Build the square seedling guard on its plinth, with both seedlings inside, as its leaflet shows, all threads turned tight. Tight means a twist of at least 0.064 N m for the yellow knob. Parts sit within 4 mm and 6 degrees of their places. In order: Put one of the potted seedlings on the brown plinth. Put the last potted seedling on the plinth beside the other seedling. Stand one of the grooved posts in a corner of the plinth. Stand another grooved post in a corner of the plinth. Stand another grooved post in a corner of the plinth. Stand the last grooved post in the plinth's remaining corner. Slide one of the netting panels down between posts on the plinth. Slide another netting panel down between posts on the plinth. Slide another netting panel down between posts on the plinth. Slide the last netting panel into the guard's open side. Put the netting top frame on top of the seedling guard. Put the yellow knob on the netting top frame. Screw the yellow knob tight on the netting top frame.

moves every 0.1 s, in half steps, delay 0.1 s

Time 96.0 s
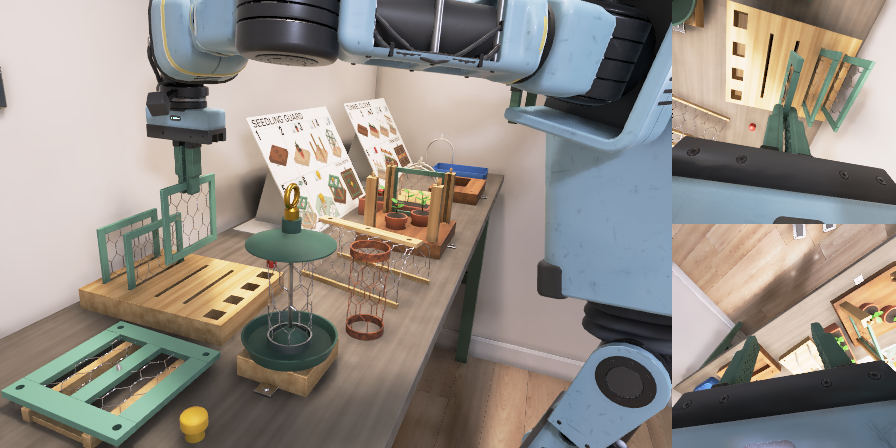C518 R612526541500600500428500430066e688473554 L448544434499600500406499535005e488484369

L584472552500502500500
L588480557e498486517
L588480557e496482525
L589482556e496484531
L589482556500502497500e495486536
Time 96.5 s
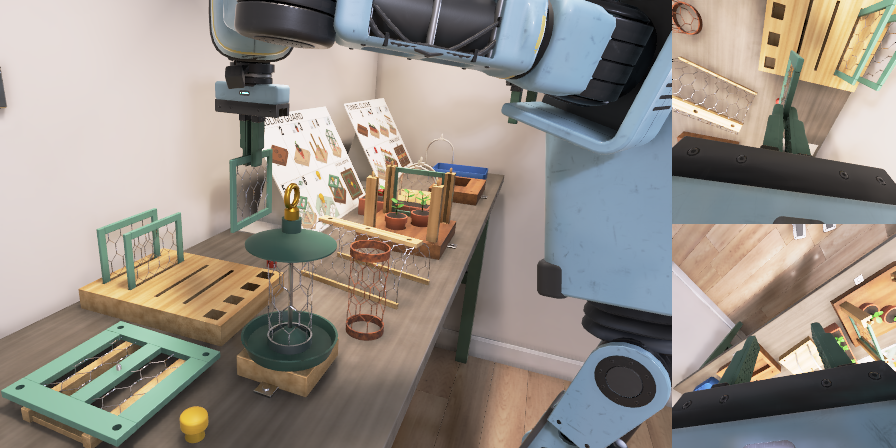C518 R612526541500600500428500430066e688473554 L471538449499600500407499536005e487481374

L588480557e494486542
L588482557e496482551
L589482556e498480557
L589478556e500478560
L588482554e502482566
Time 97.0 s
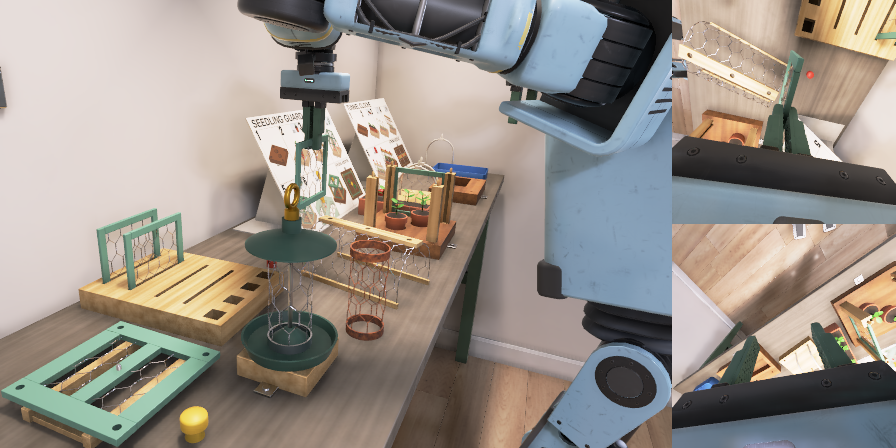C518 R612526541500600500428500430066e687473554 L496532464499600500407499536005e487475388

L588482557500502500500e506480568
L588480557e512476573
L589482556500502497500e515478576
L589482556e519480578
L589482556e526480581
